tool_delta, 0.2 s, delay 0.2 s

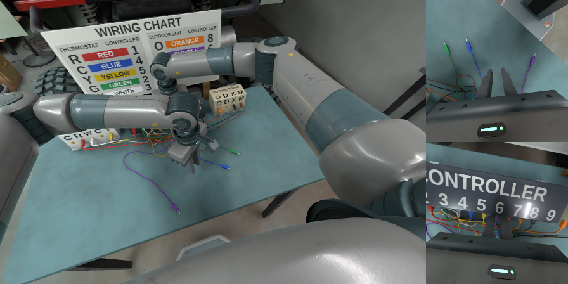R -161 587 535, -1 100 4, 95 0 32, 11. L -66 548 288, 0 100 0, -47 0 -88, 25. Base. Camera 634, 0 82 58, 100 0 0

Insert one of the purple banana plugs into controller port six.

R501499499500501500489 L500500500 B500500500
